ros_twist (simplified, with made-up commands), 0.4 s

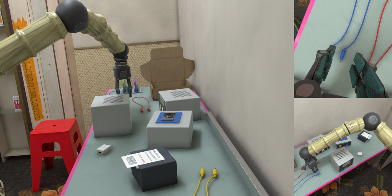R 824 97 852, -1 0 -100, 98 -17 -1, 44. Base. Camera 317 -1342 1244, 39 88 -27, 90 -42 -8

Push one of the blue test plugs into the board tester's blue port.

twist: {linear: {x: 0.002, y: 0.001, z: -0.017}, angular: {x: 0.00, y: 0.00, z: -0.04}}
gripper: {position: 0.044}
cmd_vel: {linear: {x: 0.000, y: 0.000}, angular: {z: 0.000}}
